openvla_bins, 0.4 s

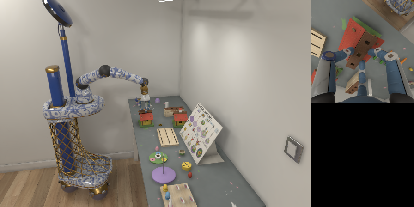R -86 55 1986, 2 93 38, -21 -36 91, 36, tips 0 -30 147, 20 12 146, -21 12 146. Base. Camera 953, -1 -92 -39

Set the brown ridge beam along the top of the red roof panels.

128 132 130 128 128 128 37 128 128 128 128 128 128 128 128 128 128 128 128
